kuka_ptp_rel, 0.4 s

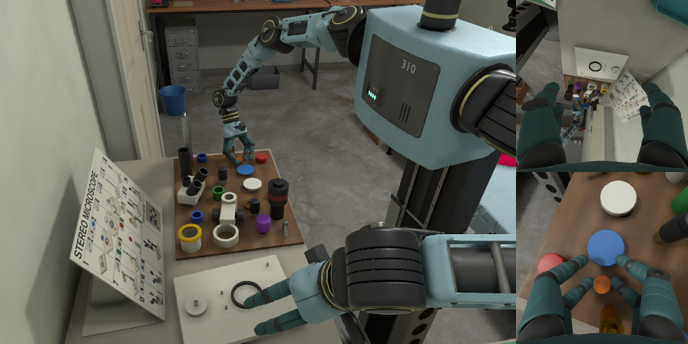R joints 56 73 -122 54 -24 60 115, 264 -517 40, -9 49 -86, 98 18 0, 36, tips 19 -26 131, 19 26 131, -19 19 131, -19 -19 131. L joints 117 79 -121 107 -57 68 25, 444 273 348, 6 -54 -84, 99 12 0, 112, tips 19 66 131, 19 -66 131, -19 -66 131, -19 66 131. Torso joints 853. Base. Camera 623 567 811, -29 -75 -59, -93 36 1

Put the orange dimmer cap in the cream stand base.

R: PTP_REL {A1 2.80, A2 2.47, A3 -0.28, A4 3.30, A5 -2.94, A6 -0.03, A7 2.06}
R: GRIP(36.4)
